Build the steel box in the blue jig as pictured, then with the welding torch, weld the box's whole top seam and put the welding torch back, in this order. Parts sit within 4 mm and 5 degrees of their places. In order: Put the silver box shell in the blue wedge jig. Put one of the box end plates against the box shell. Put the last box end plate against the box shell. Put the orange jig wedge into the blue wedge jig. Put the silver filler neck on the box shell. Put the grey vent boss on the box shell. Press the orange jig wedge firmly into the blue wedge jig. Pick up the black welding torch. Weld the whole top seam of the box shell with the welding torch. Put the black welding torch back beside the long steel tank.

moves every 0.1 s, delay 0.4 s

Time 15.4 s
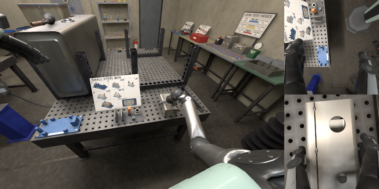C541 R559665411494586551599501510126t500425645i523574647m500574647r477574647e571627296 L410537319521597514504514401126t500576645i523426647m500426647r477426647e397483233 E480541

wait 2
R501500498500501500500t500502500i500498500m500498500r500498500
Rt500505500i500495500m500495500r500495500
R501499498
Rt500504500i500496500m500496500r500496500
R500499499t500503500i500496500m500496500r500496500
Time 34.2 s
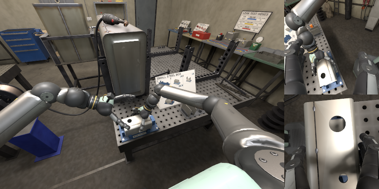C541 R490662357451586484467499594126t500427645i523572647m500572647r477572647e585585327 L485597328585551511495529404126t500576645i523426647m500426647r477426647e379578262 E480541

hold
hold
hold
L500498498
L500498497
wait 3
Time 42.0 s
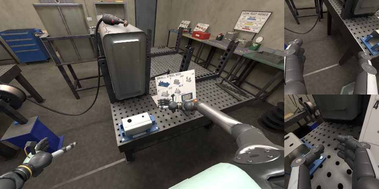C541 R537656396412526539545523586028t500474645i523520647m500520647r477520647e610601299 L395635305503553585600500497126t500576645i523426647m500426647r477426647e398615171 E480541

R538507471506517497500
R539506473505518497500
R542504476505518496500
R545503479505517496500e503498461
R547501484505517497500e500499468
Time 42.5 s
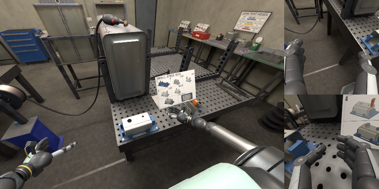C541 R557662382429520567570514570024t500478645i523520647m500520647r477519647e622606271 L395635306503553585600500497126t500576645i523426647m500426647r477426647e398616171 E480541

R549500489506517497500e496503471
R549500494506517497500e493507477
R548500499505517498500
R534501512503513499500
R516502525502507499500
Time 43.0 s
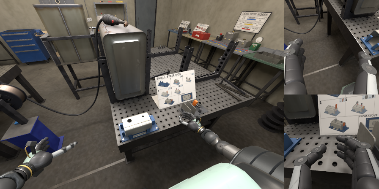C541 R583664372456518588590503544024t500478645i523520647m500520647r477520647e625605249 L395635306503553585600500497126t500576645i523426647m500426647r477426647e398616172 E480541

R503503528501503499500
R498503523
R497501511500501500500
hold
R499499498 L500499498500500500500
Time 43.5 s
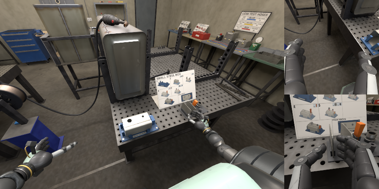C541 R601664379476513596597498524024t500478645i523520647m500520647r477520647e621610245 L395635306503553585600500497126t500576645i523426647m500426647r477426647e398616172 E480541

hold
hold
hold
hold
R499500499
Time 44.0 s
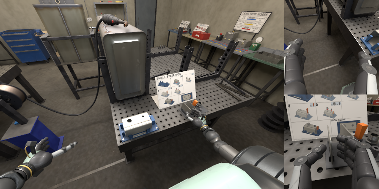C541 R600665383477513597597498523024t500478645i523520647m500520647r477520647e619613249 L395635306503553585600500497126t500576645i523426647m500426647r477426647e398616172 E480541

hold
R500499499
hold
hold
R499500499t500504500i500496500m500496500r500497500
Rt500506500i500495500m500495500r500495500
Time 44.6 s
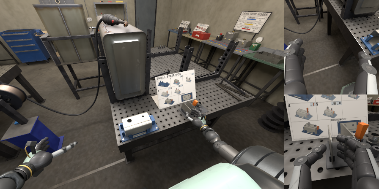C541 R600665383477513597597498523024t500478645i523520647m500520647r477520647e618613249 L395635306503553584600500497126t500576645i523426647m500426647r477426647e398616172 E480541

Ri500494500m500495500r500495500
Rt500506500i500494500m500494500r500495500
Rt500506500i500494500m500494500r500495500
Rt500506500i500494500m500494500r500495500
Rt500506500i500494500m500494500r500495500
Rt500506500i500494500m500494500r500495500
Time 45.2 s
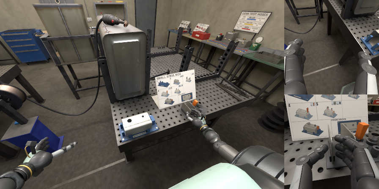C541 R600666383477513597597498523015t500483645i523516647m500516647r477516647e618613249 L395635306503553584600500497126t500576645i523426647m500426647r477426647e398616172 E480541

Rt500505500m500495500r500494500
Rt500506497i500496498m500496498r500497499
Rt500517490i500491495m500491495r500492496
Rt500527483i500485492m500486492r500487493
Rt500529481i500484492m500484492r500485492
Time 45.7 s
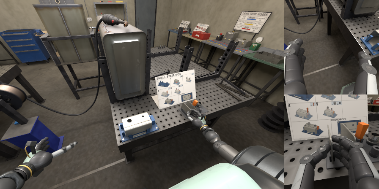C541 R600666383477513597597498523000t500490646i523508647m500508647r477509647e618613249 L395635306503553584600500497126t500576645i523426647m500426647r477426647e398616172 E480541

Ri500483492m500484492
hold
hold
hold
R501499498
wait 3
R500486499
R498474498
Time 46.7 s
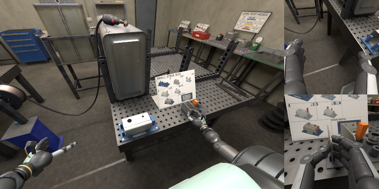C541 R600666383477513597597498523000t500492644i523506647m500507646r477507646e618613249 L395635306503553584600500497126t500576645i523426647m500426647r477426647e398616172 E480541

R490467498499501500500e514483494
R480468498497502500500
R465471498494502499500
R454479497492503498500
R448481498492503498500e497505506
R448483498493503498500e493510511
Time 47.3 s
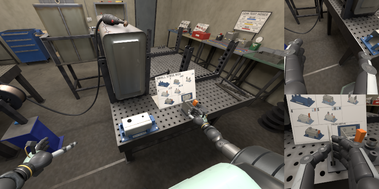C541 R598658383478514597597498522000t500492644i523506647m500507646r477507646e622608247 L395635306503553584600500497126t500576645i523426647m500426647r477426647e398616171 E480541

R448484498493503498500e488515515
R448486498493503498500e483520517
R447486498494502498500
R447487497495501498500
R448487494496501499500
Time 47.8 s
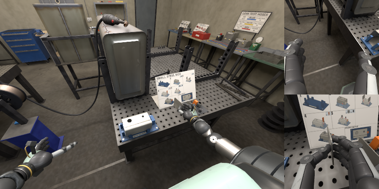C541 R575646382484528595598498517000t500492644i523507647m500507646r477507646e623608249 L395635306503553584600500497126t500576645i523426647m500426647r477426647e398616172 E480541

R449487492497501500500e464527517
R449487490e461525516
R450487487e456524513
R451488483501499501500e453523508
R452489480502498502500e452520503
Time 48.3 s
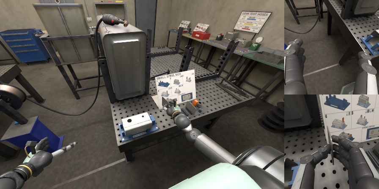C541 R547640381489539591599496513000t500492644i523507647m500507646r477507646e609622257 L395635306503553584600500497126t500576645i523426647m500426647r477426647e398615171 E480541

R452490477503498502500e451518498
R454490474504498502500e453515492
R456492470505498502500e459511486
R459494468507498502500e466508481
R461498466507498503500e474505478
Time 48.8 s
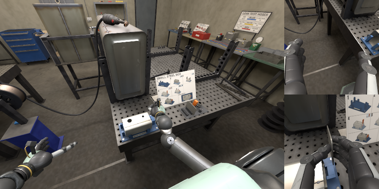C541 R520634373488540591599498514000t500492644i523507647m500507646r477507646e586634263 L395635306503553584600500497126t500576645i523426647m500426647r477426647e398615171 E480541

R461500463508498503500i500482491m500483492r500486494e479503476
R463503461509497502500e485500476
R466506461509497502500e489500477
R468509460509498502500e491499479
R471510462509498501500e491498482
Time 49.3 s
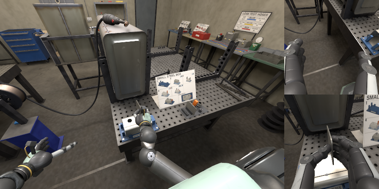C541 R496630358483531594598500518000t500492644i523507647m500507646r477507646e566640255 L395635306503553584600500497126t500576645i523426647m500426647r477426647e399615171 E480541

R477509469508498501500e493498486
R485505480505499501500e494499492
R494502490503499500500
R499500497501499500500
hold
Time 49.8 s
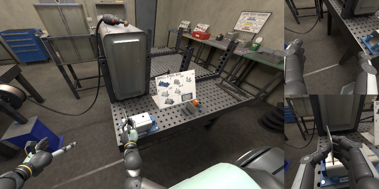C541 R477634337479515597598499521000t500492644i523506647m500507646r477507646e560640242 L395635306503553585600500497126t500576645i523426647m500426647r477426647e399616172 E480541

hold
hold
hold
R502499500
hold
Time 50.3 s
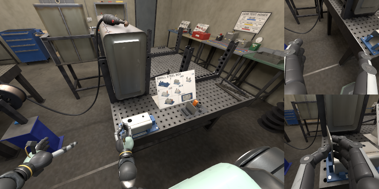C541 R473636332478511597597498523000t500492644i523506647m500507646r477507646e559640240 L395635306503553585600500497126t500576645i523426647m500426647r477426647e399616172 E480541

R502499500
hold
hold
R502507499500503501500
R502516500500506502500
R502520500500505502500
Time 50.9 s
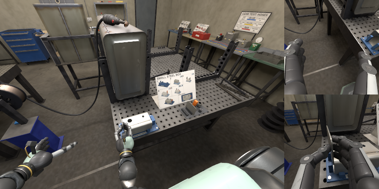C541 R473636332478511597597498523000t500492644i523506647m500507646r477507646e559640240 L395635306503553585600500497126t500576645i523426647m500426647r477426647e399616172 E480541

R503519500
R504518500t500527483i500482490
R504515500
R502509499
hold
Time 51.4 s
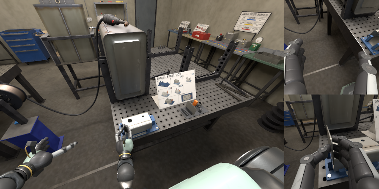C541 R474643332483511598599500517000t500492644i523506647m500507646r477507646e556640239 L395635306503553585600500497126t500576645i523426647m500426647r477426647e399616172 E480541

hold
hold
R502502500500500500500
R502507500
R502511500
R501513499500500500500
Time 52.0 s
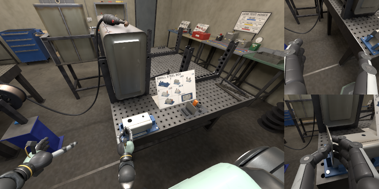C541 R474648333483511598599501517000t500492644i523506647m500506646r477507646e557639238 L395635306503553585600500497126t500576645i523426647m500426647r477426647e399616172 E480541

R501516499e498501503
R501518499
R501519500
R501518500
R501513499
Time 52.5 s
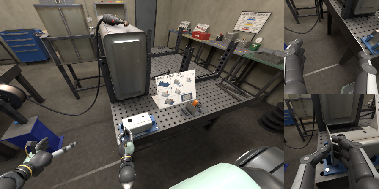C541 R474653333483511598599500517000t500492644i523506647m500506646r477507646e557639238 L395635306503553585600500497126t500576645i523426647m500426647r477426647e399616172 E480541

R501509499
hold
R501500500500500500500
hold
hold
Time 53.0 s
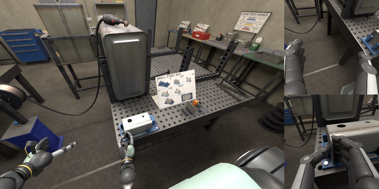C541 R474662333483511598599500517000t500492644i523506647m500506646r477507646e555640239 L395635306503553585600500497126t500576645i523426647m500426647r477426647e399616172 E480541

Rt500514493i500491496m500491496r500492497
R501498499t500499500i500499500m500499500r500499500
Ri500501500m500501500r500501500
hold
Rt500500499i500501499m500501499r500501499
Rm500501499r500501499
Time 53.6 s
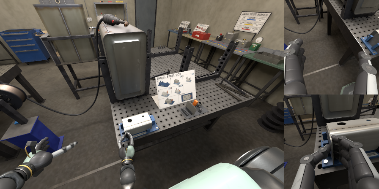C541 R474664333483512598599500517000t500492645i523506647m500507647r477507647e555640239 L395635306503553585600500497126t500576645i523426647m500426647r477426647e399616172 E480541

Rt500496500i500505500m500505500r500505500
Rt500492500i500508500m500507500r500507500
hold
Rt500496500i500504500
R502500498i500501500
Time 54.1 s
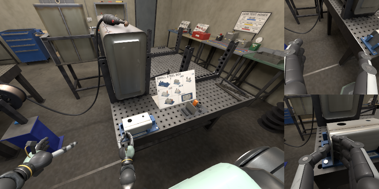C541 R474663332483511598599500517002t500489645i523508647m500509646r477509646e555640239 L395635306503553585600500497126t500576645i523426647m500426647r477426647e399616172 E480541

R505500490
R507500481
R503504481503495501500
R497508488506491502500
R494509497506491502500
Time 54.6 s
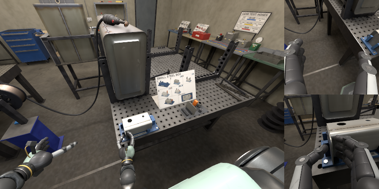C541 R474663332483511598599500517015t500482645i523516647m500515646r477516646e555640239 L395635306503553585600500497126t500576645i523426647m500426647r477426647e399616172 E480541

R493507504504493502500e505502514
R494504509502496501500e500502514
R496501511
R496499512
R496499511
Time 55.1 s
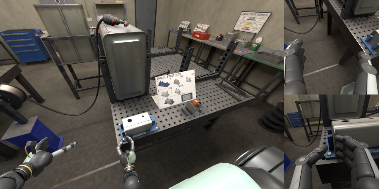C541 R473666326472504596596501528015t500482645i523516647m500516646r477516646e561639238 L395635306503553585600500497126t500576645i523426647m500426647r477426647e398616172 E480541

R498499507
R500499502m500499500
hold
Ri500498500
R502499498t500498500i500501500m500502500r500502500
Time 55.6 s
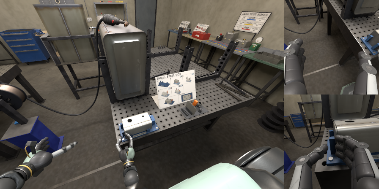C541 R470667332470503595595501530016t500482645i523516647m500516647r477516646e559640243 L395635306503553585600500497126t500576645i523426647m500426647r477426647e399616172 E480541

R508498487500500501500t500496500i500503499m500504500r500504500
R517499476500502503500i500504499
R532505477499506509500i500503500
R544510485498509515500e512495479
R551514494497512518500e511495481
R553514500496513518500e507495483
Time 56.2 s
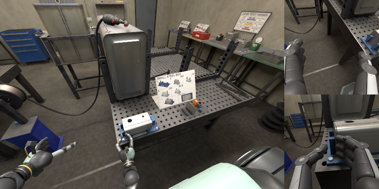C541 R471667330470503595595502530019t500481645i523517647m500518647r477517646e561640241 L395635306503553584600500497126t500576645i523426647m500426647r477426647e399616172 E480541

R552512504496514516500e506495484
R552509507496514513500e506495487
R551506510495514511500e507496491
R552504513495514509500e508497494
R550502516494514506500e509498497
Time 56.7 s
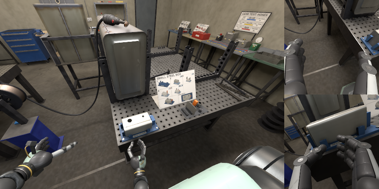C541 R494672324486502599595527513024t500479645i523520647m500520647r477520646e567637231 L395635306503553585600500497126t500576645i523426647m500426647r477426647e398616172 E480541

R550500519493513504500
R550498522493512502500
R548497523493510499500
R548495524492508497500e519498510
R547494525491506495500e524497513
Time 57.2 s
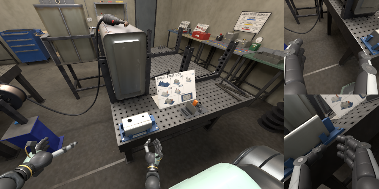C541 R522676330510510599588545486024t500479645i523520647m500520647r477520646e572635227 L395635306503553585600500497126t500576645i523426647m500426647r477426647e398616172 E480541

R547493526490502493500e529494515
R547492526490499491500e536489516
R548492526491494489500e546483517
R549492525493490488500e555474519
R551492524495486488500e564462521
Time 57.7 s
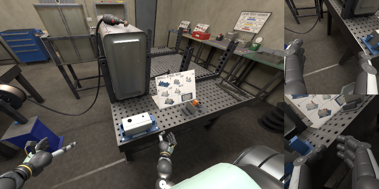C541 R548675342527524593585539465024t500479645i523520647m500520647r477520646e582634230 L395635306503553585600500497126t500576645i523426647m500426647r477426647e398616172 E480541

R551492522497483488500e565451523
R551492521501481489500e560445524
R550492521504480491500e549444526
R548493520506481493500e534454524
R548492521508482495500
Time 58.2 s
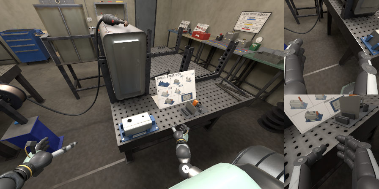C541 R571671355523532592594518470024t500479645i523520647m500520647r477520646e608622240 L395635306503553585600500497126t500576645i523426647m500426647r477426647e398616172 E480541

R549491522509484498500
R546491524509487500500
R530494530507491500500
R513498534504495500500
R501501530
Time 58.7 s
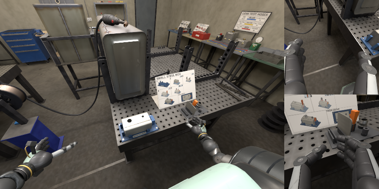C541 R599667368492523597600500509024t500479645i523520647m500520647r477520646e630597252 L395635306503553585600500497126t500576645i523426647m500426647r477426647e398616172 E480541

R496502522
R496501510
R499499502
hold
hold
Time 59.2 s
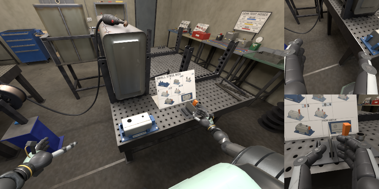C541 R612665384477512596597498524024t500479645i523520647m500520647r477520646e627601261 L395635306503553584600500497126t500576645i523426647m500426647r477426647e398616171 E480541

hold
hold
R498498499
hold
R499499498
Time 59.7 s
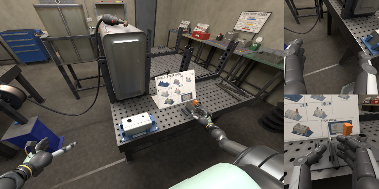C541 R611666387477513597597498523024t500479645i523520647m500520647r477520646e626602263 L395635306503553585600500497126t500576645i523426647m500426647r477426647e398616172 E480541

hold
hold
hold
R499498500t500503500i500497500m500496500r500497500
R499498501t500505500i500495500m500495500r500496500e500499504
Ri500495500m500495500e500499504
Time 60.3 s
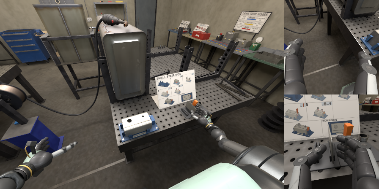C541 R611666387477513597597498523024t500479645i523520647m500520647r477520646e626602263 L395635306503553584600500497126t500576645i523426647m500426647r477426647e398616172 E480541

Rt500505500i500495500m500495500r500496500
Rt500505500i500495500m500495500r500496500
Ri500495500m500495500r500496500
Rt500505500i500495500m500494500r500496500
Rt500504500i500495500m500494500r500496500
Rt500504500i500495500m500494500r500496500
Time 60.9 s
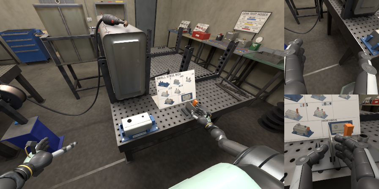C541 R611666388477513597597498523013t500484645i523514647m500514647r477515646e626602264 L395635306503553584600500497126t500576645i523426647m500426647r477426647e398616171 E480541

Rt500505500i500495500r500496500
Rt500499500m500499499r500496500
Rt500499500i500499500r500496500
Rt500507497i500496498m500495498r500498499
Rt500519491i500491496m500489496r500493497
